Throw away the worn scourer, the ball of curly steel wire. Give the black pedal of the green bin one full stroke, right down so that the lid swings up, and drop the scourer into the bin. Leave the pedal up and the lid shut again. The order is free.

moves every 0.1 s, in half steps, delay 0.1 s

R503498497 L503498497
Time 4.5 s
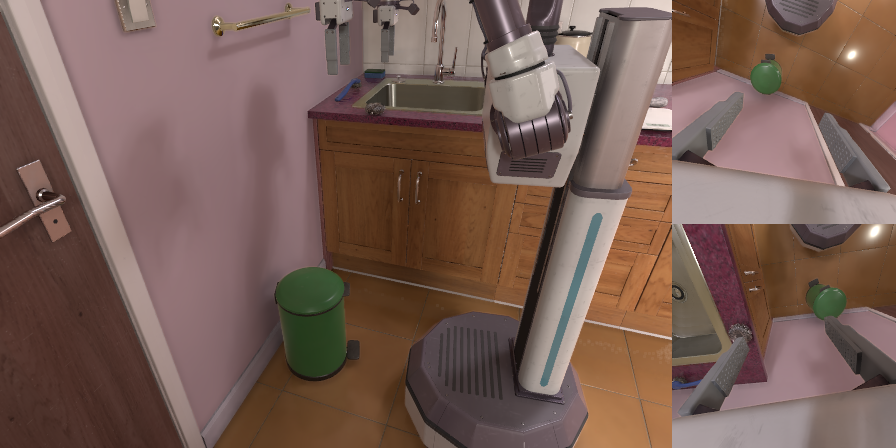C531 R541561602500600500475500403104e601489583 L503548507500600500475500403104e556481455

R503504506501500504500
R503512521504500513500e534510520
R507526543506500522500e560524540
R514540563507500529500e575544559
R516548577507498531500
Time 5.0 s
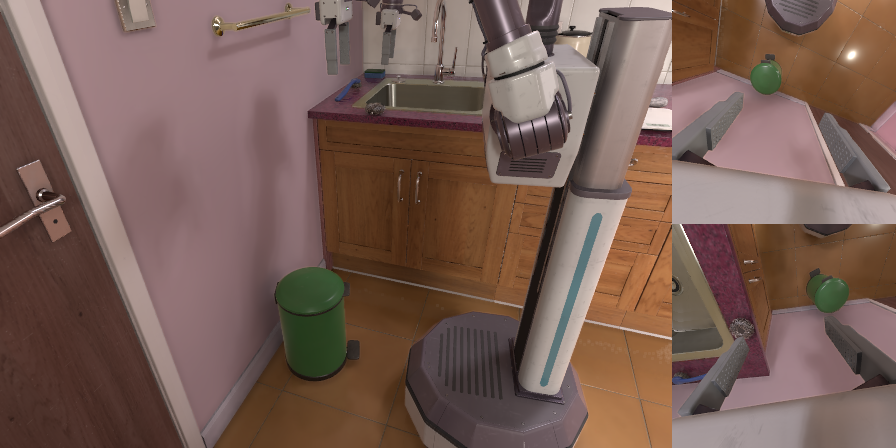C531 R542565608490600502475500403104e607491587 L503548507500600500475500403104e556481455

R515550584508498536500 L501500499
R513550586510498537500
R513550583511500536500
R512550581510500534500
R510554583510500534500
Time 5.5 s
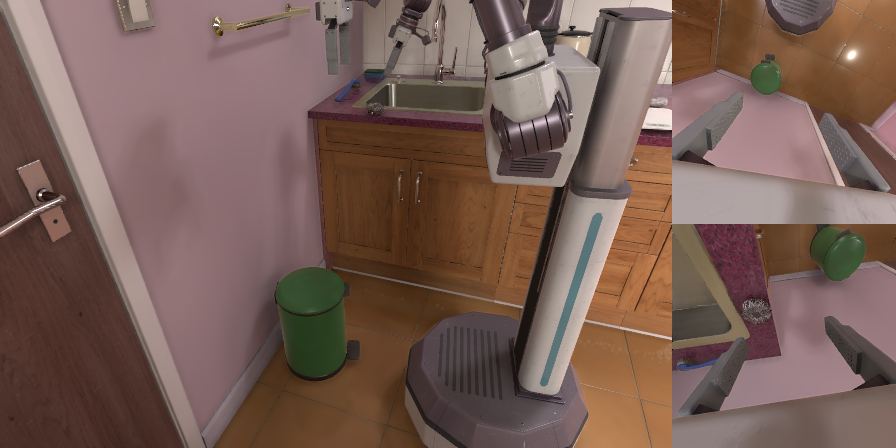C531 R545577629461592509477499403104e630511603 L503548507500600500475500403104e556481455

R504558578510500532500
R493564569509500527500e537604529
R484558550508500520500
R480546529505500512500
R485528511503500506500
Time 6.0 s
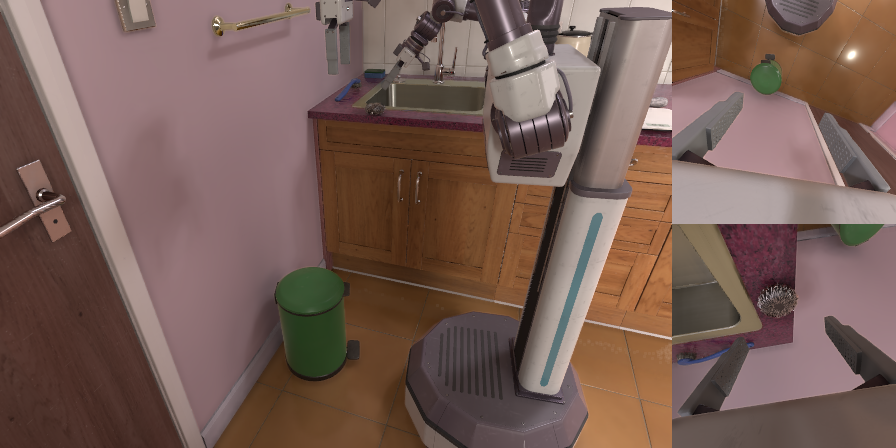C531 R543592646441580513477500403104e642538612 L503548507500600500475500403104e556481455

R494510503
hold
L503498497
R503498497
hold
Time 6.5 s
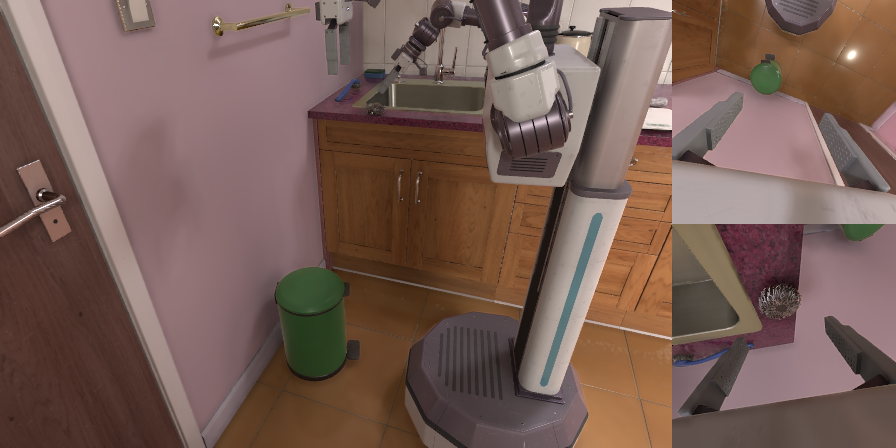C531 R542595647440579514477500403104e641540613 L503548507500600500475500403104e556481455

hold
R502496496
R503496494
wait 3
L503500497
R502510496e499514501 L503510497e498516504
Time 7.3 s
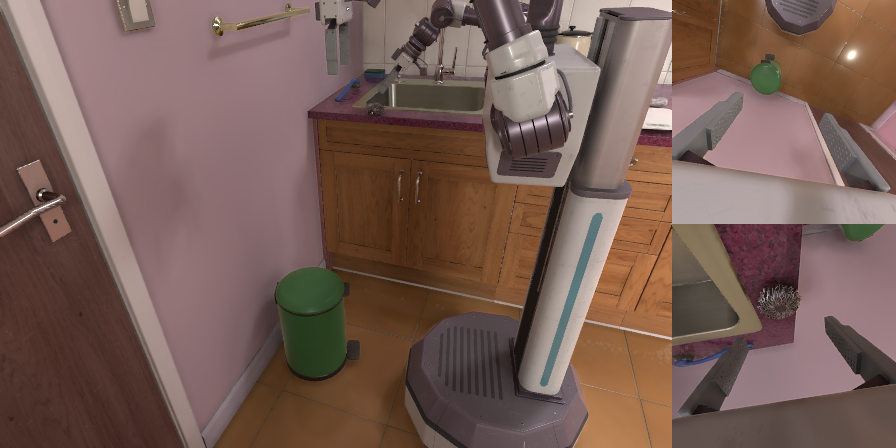C531 R542595646440579514477500403104e641540613 L503548507500600500475500403104e556481455

R502526496e499530501 L502526496e498532504
R503540497e497544503 L500540497e498546504
R501538499e497546503 L500540497e500546506
R501530499e497536503 L501530499e500536506
L503514497e498520504
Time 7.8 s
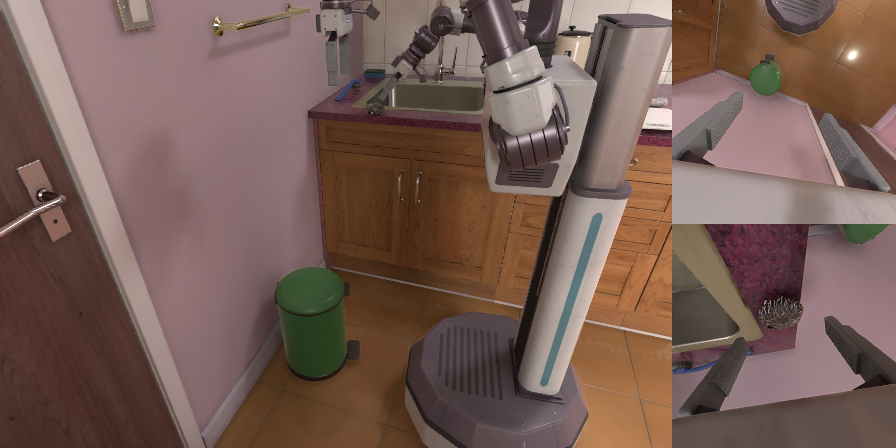C531 R542602646440579514477500403104e641547613 L503555507500600500475500403104e556488455

hold
hold
hold
hold
R489514499 L503518503504496502460
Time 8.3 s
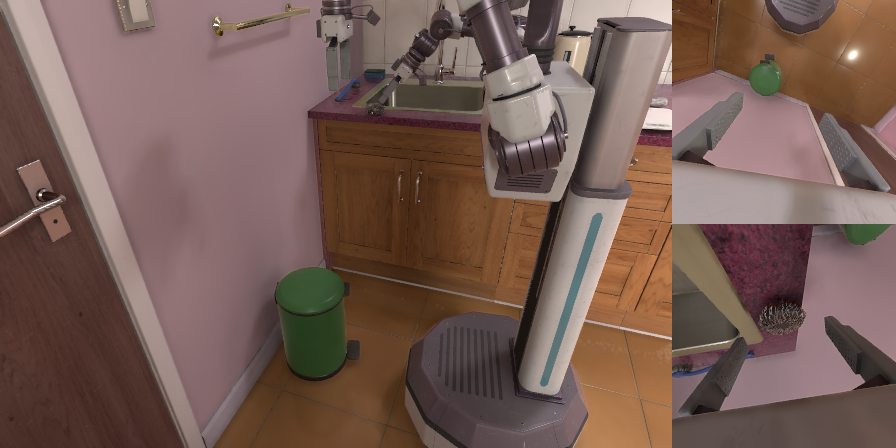C531 R542603646440579514477500403104e642549613 L503557507500600500475500403104e556490455

R477530502 L505538506507492502460
R466546504 L508568512510490505460
R463548507 L508588517510490505500
R469542504 L509600522513488505500
R479528503501500501460 L509602522515486505500
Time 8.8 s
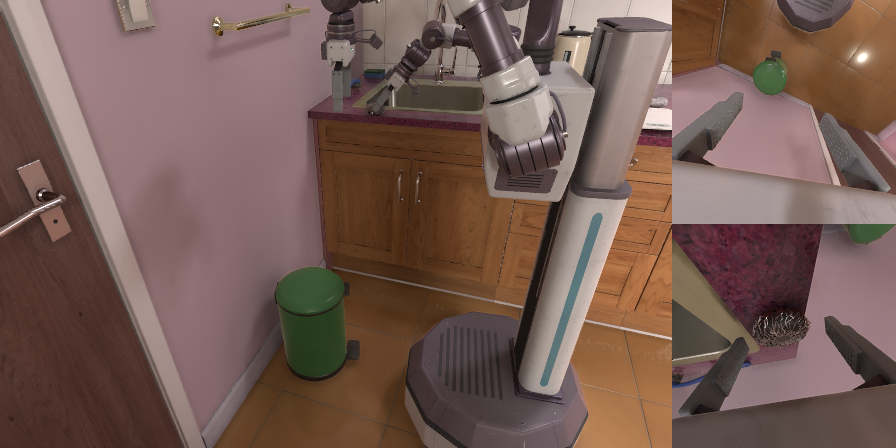C531 R535613648440579513478500403104e636555616 L504571510497600506482505402103e551491451

R489514499503500500460 L510602520515486505460
R497502497503500500460 L512600519517484506460
R501498499500502500460 L510602520517484506460
R504498499500502500460 L509602522517484506460
R503498497500500500460 L507602523517482506460
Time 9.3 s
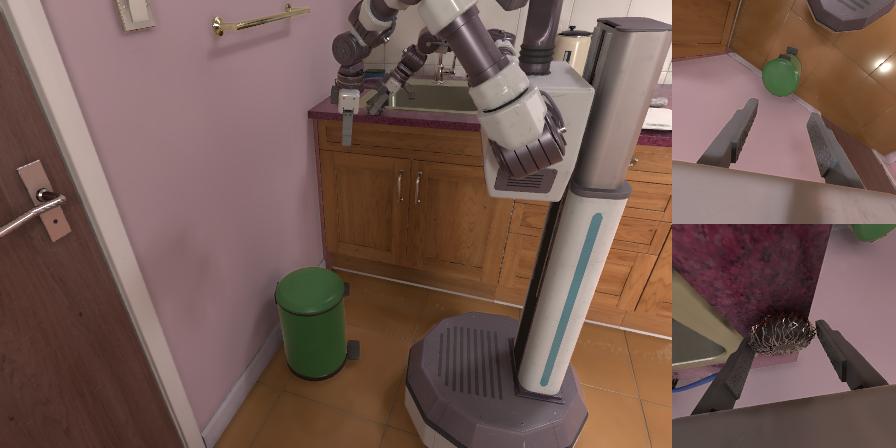C531 R533615648440579514477500403077e633560617 L506597516491598518494518402060e538497448

R503498497500500500490 L507602523518482508460e435560518
R503498497500500500490 L509600522518482508460
R500494497500500500490 L508602520520482507462
R502476496500500500490 L506600522518482508500e443578536
R502460496500500500490 L508596520517484506500e445586534
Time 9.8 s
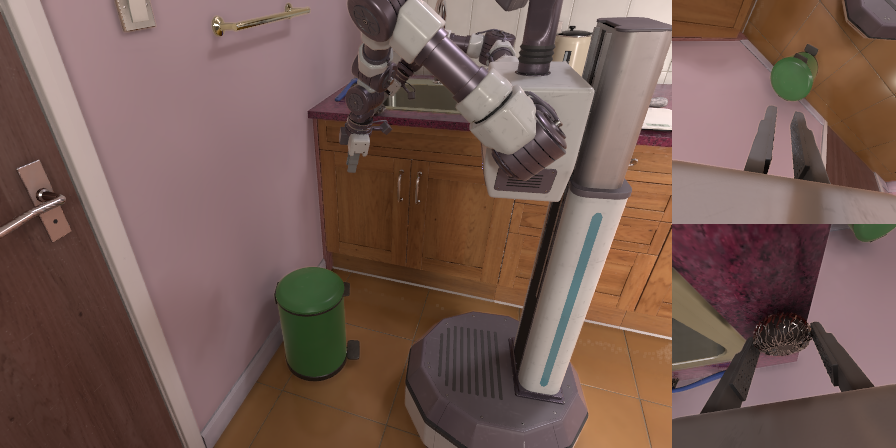C531 R532615648441579514477500403066e633560617 L508623522482594530508532406015e524511453

R499460496501500501490 L506568516513488505500e462566527
R496472490500500500490 L504540507508492503500
R499478490500500500490e466550510 L503520503
R499482487499500499490e466540507 L501518501503498503500e494512511
R498482489500500497490e471520504 L501518501503498503500e492518512
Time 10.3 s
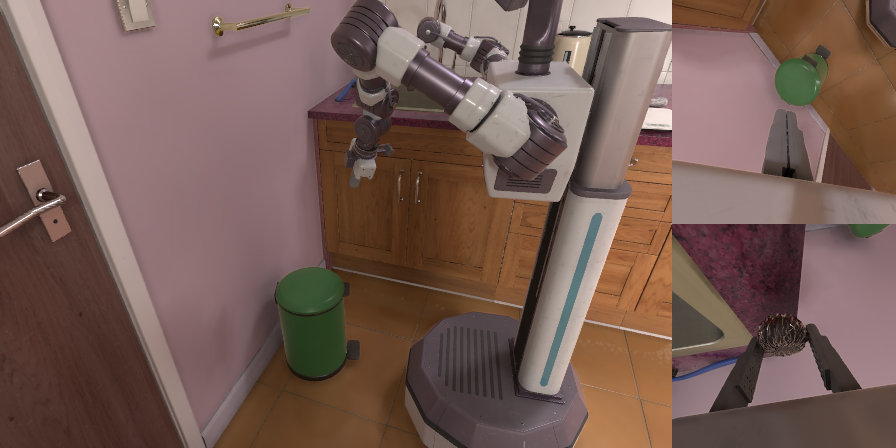C531 R531607647440579514477500403054e628567619 L509637525477591535515539409000e516524459

R494478487501498499490e473508503 L503518503504496502500e490524509
R492478488501498499490e477500502 L503518503504496502500e487528506
R493478490500500500490e480494502 L501518501504496502500e487528504
R493478490500500500490e483488502 L503518503e486530505
R493478490500500500490e487484501 L503518503504498502500e487530504
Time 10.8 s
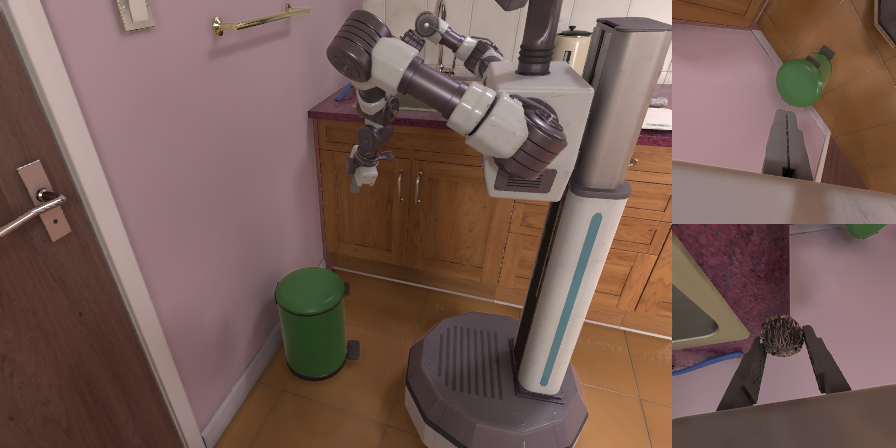C531 R530603645441580514477500403046e623568620 L509641526474589537517542411000e514530460

R488482481500500497490e482478501 L503524503504496502500e487536509
R477486469499500496490e472476502 L504536504506494503500e484548512
R466490460497498494490e463474501 L504542507507492502500e480564513
R462492456499498493490e459474500 L504548507507492502500e478566509
R457498450499498493500e452470498 L504554510508492503500e482570513
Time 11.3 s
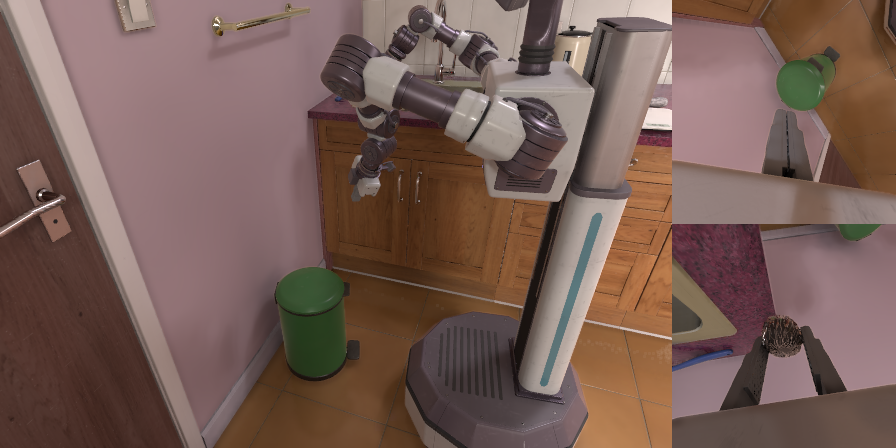C531 R524600639444582513478500402042e618563620 L509650528471587540520546414000e510540462

R442510431499496490500e434464496 L508574515510490505500e481600515
R432524416498496486500e417456489 L509592519513488505500e477632510
R426540410497496481500e406450483 L508602520513488505500e483646502
R427554415497496481500e403450477 L506604519511488506500e495638507
R436566421497494481500e404456472 L509602519510490505500e506636497
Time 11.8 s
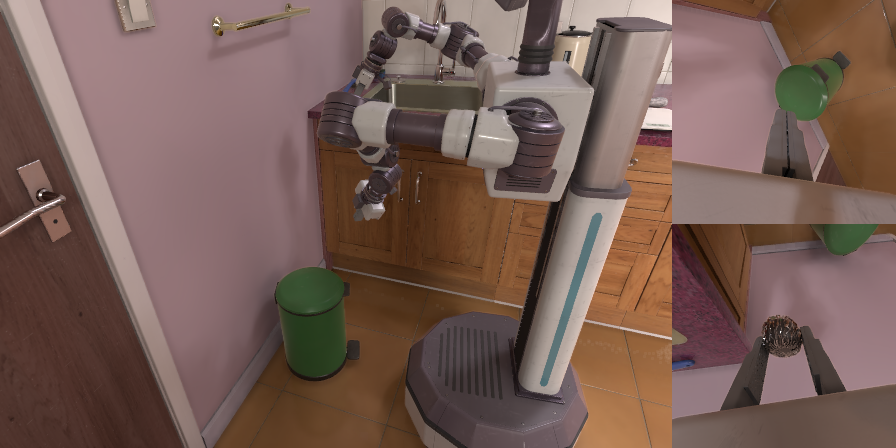C531 R509606621454588510481501402041e602554618 L511670533465583544526554420000e505565464

R441572427497494481500e400472467 L512602519508494503500e514622498
R441576427497496481500 L513604518e522602507
R440576425498496483500 L511604517e530586518
R441576427498496486500 L511600517501500501500e536580521
R446570432498496486500 L511590517e536582510
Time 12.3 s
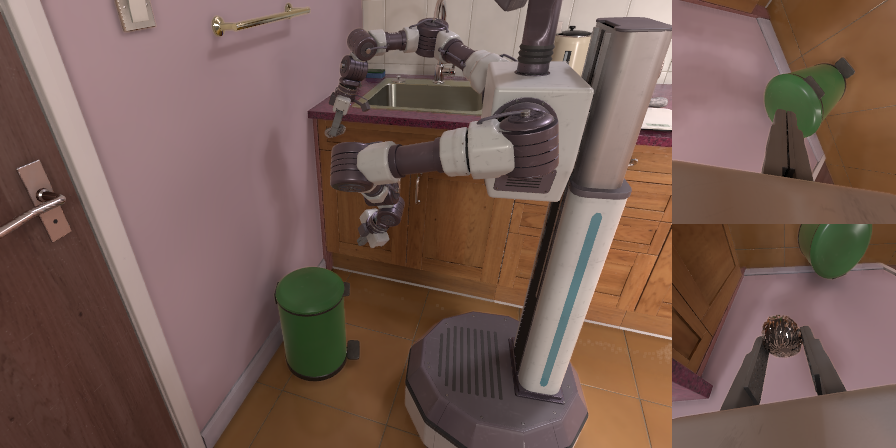C531 R493625604468595506485501401041e577548610 L513696537462580546528558423000e509593466

R457556444498496489500 L511570515e531572501
R469536460498498491500 L507546507e521548500
R487516480 L503520503
L503506500
hold
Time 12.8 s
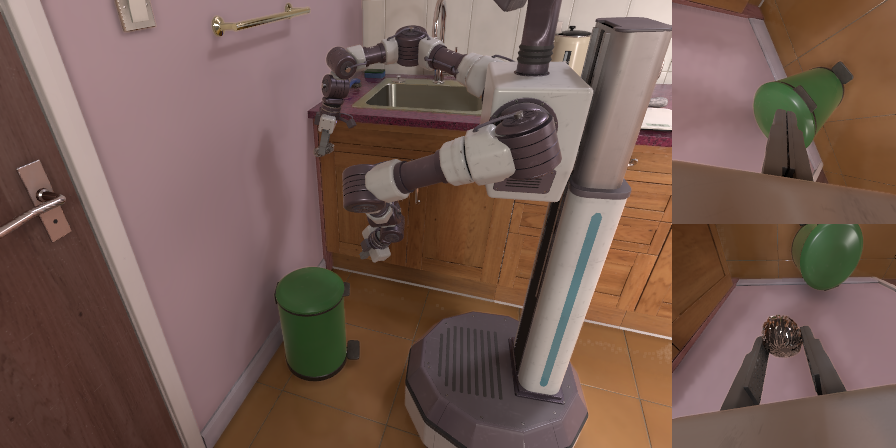C531 R485636594476597504487501401041e560552600 L514710540461580546528558423000e516607467

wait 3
R501496499
L500496497
hold
R501496499
hold
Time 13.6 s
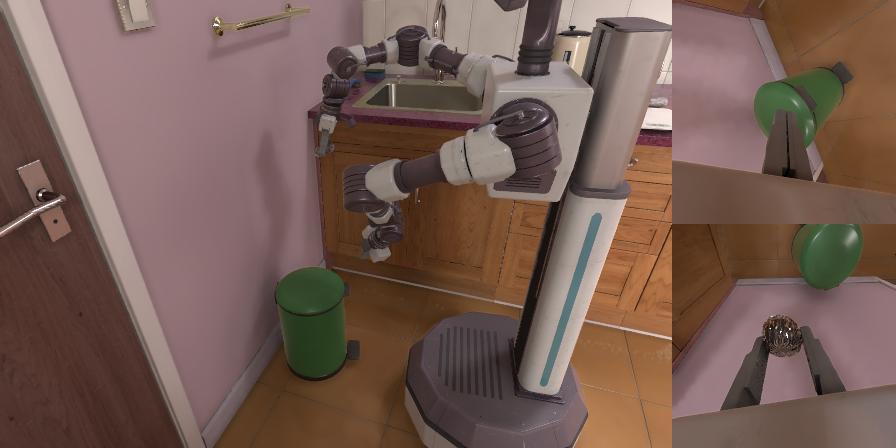C531 R485635594475597504487501401041e560552600 L514710540461580546528558423000e515607467

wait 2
R501500499 L501500499
R501506499e494510497 L501506499e500510500
R503514497e494518497 L501514499e500518500
R503520497e494526497 L501522499e500524500
R501526499e494532497 L499526499e500530500
R501534499e494538497 L501534499e500536500
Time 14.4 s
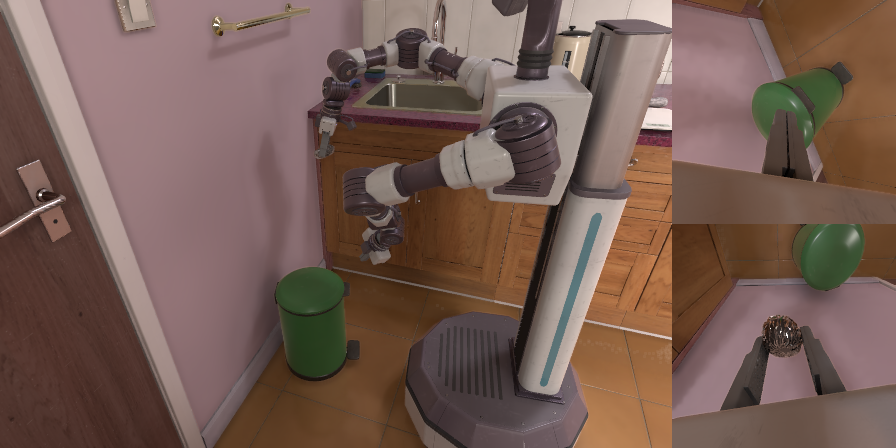C531 R485638594475597504487501401041e560554600 L514713540461580546528558423000e515610467

R501542499e494546497 L501540499e500544500
R502546496e494550497 L501548499e501550501
R502552496e494556497 L500552500e504554502
R501554499e493556498 L501556499e506554503
R501552499e494554497 L501552499e504552502
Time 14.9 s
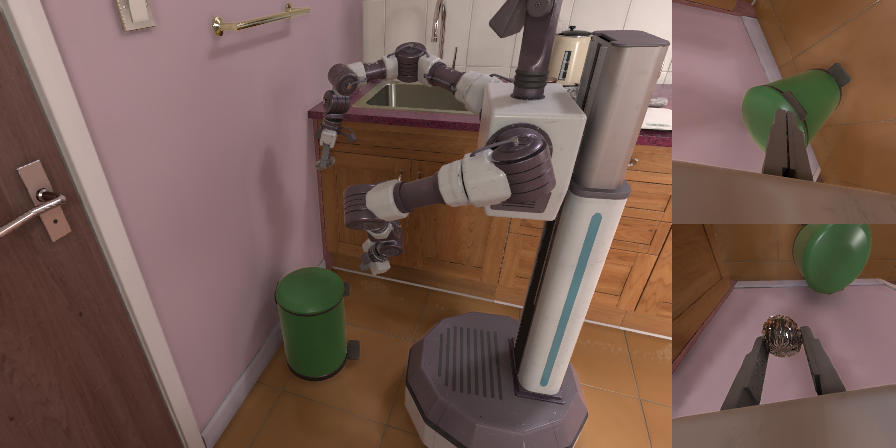C531 R485649594475597504487501401041e560565600 L514724540461580546528558423000e516620467

R501548499e494552497 L501550499e503550500
R503542497e494548497 L500542500e500546500
R503544497e494550497 L500544497e500548500
R501544499e494550497 L501544499e500548500
R501546499e494550497 L501546499e501550501
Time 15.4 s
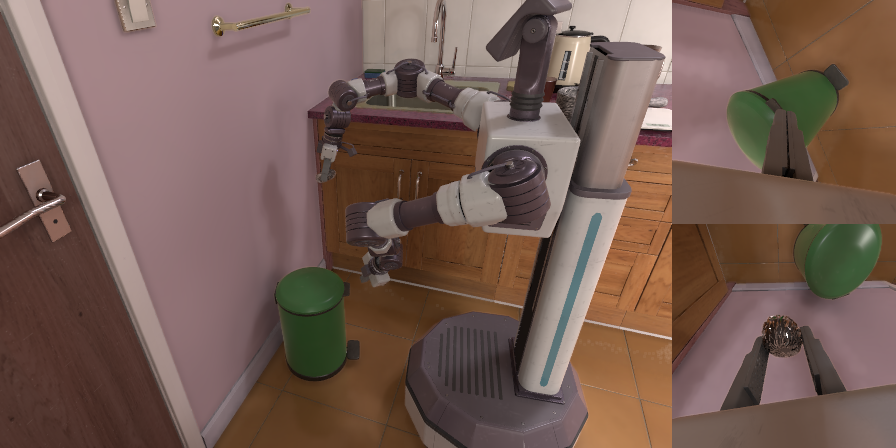C531 R485662594475597504487501401041e560577601 L514736540461580546528558423000e516633467

R501542499e494548497 L500542500e500546500
R503544497e494548497 L500544500e501546501
R501542499e494548497 L501544499e500546500
R501546499e494550497 L501546499e501550501
R500542497e494550497 L501544499e500548500
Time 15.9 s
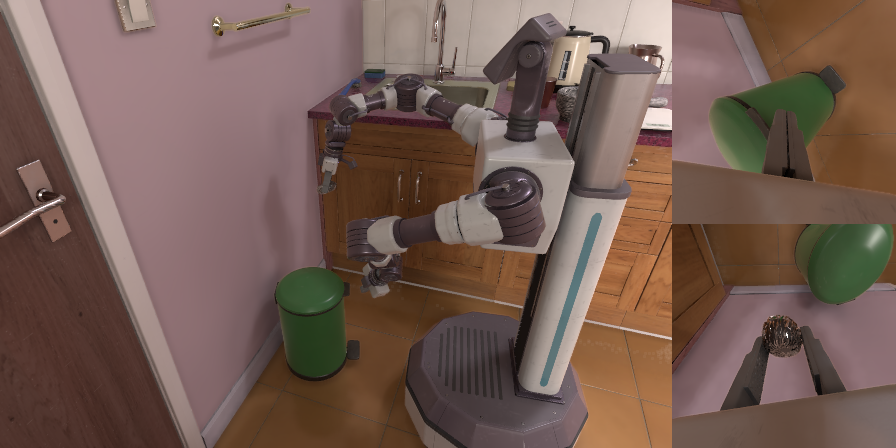C531 R485674594476597504487501401041e560589601 L514748540461580546528558423000e516644467

R500544497e494550497 L499546499e500548500
R501544499e494550497 L501544499e500548500
R501548499e494552497 L500546500e500550500
R501548499e496552498 L500548500e503552500
R501542499e496548498 L500544497e500548500
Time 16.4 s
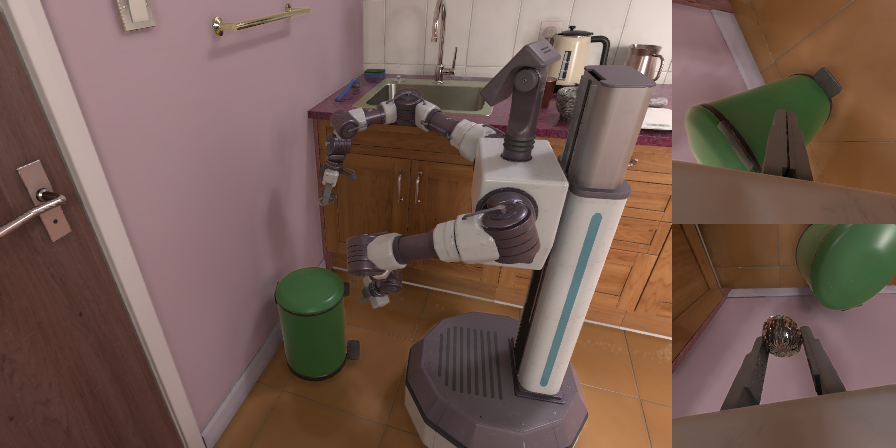C531 R485685594475597504487501401041e560601600 L514759540461580546528558423000e516656467

R501542499e496548498 L501544499e500546500
R503542497e494548497 L501542499e500546500
R503546497e494550497 L500546500e501548501
R501546499e494550497 L500546500e501550501
R501548499e494552497 L500548500e501552501
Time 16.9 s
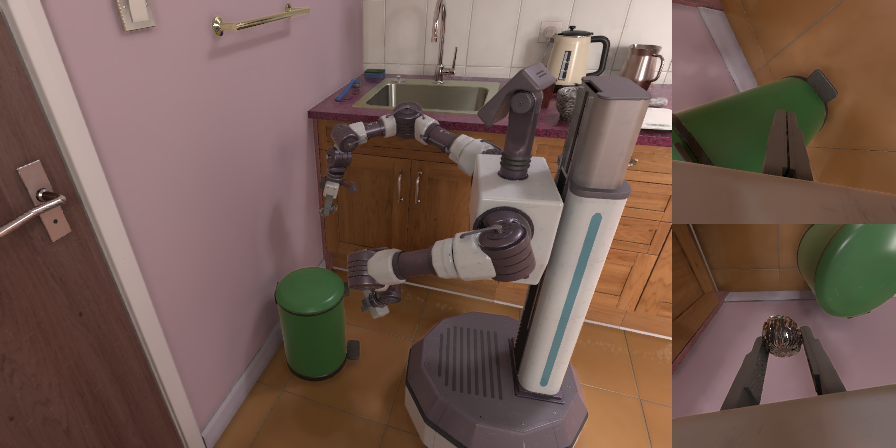C531 R485697594476597504487501401041e560612600 L514771540461580546528558423000e516667467

R501546499e494552497 L501548499e501550501
R500544497e494552497 L501546499e500550500
R501544499e494552497 L501544499e500550500
R501546499e494552497 L500546500e500550500
R501548499e496552498 L500548500e501550501
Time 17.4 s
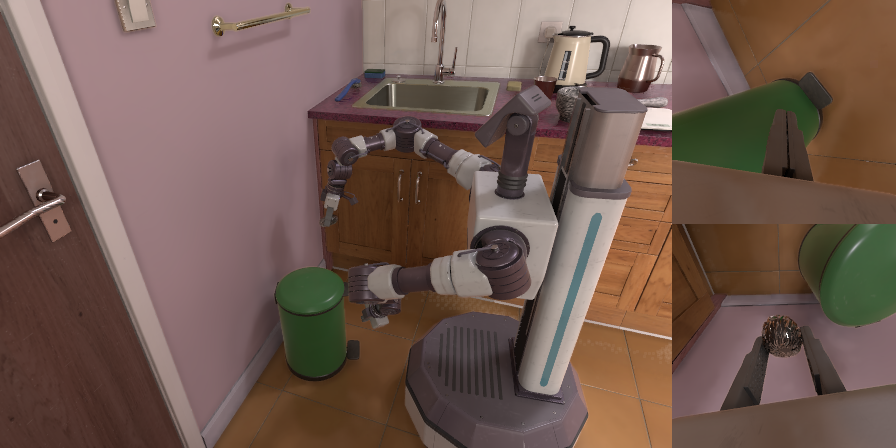C531 R485709594476597504487501401041e560624600 L515783540461580546528558423000e516680467

R501548499e496550498 L500548500e503550500
R501544499e496548498 L501544499e501546499
R501540499e496546498 L500542500e500544500
R501540499e494546497 L500542500e500546500
R501542499e494548497 L500544500e500548500
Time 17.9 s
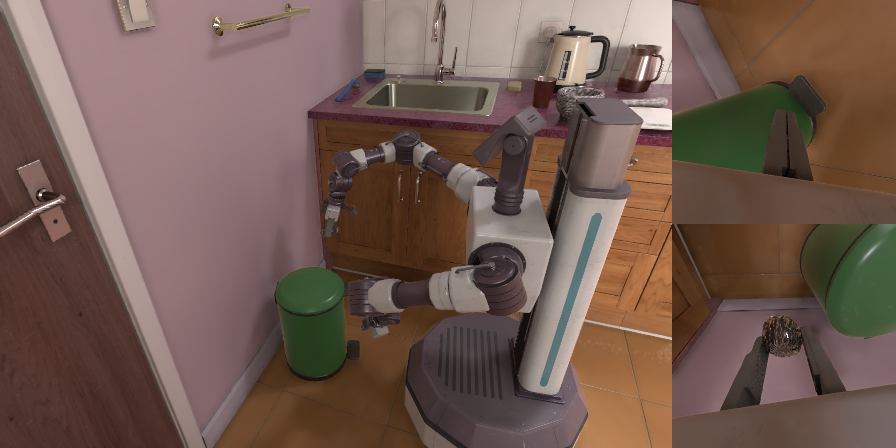C531 R485721594475597504487501401041e560636600 L514795540461580546528558423000e516691467

R501544499e494550497 L501544499e500548500
R500542500e496548498 L501542499e500546500
R500536500e497544497 L500536500e499542499
R501528499e497538497 L499530499e496536498
R501522499e497530497 L499524499e497530500
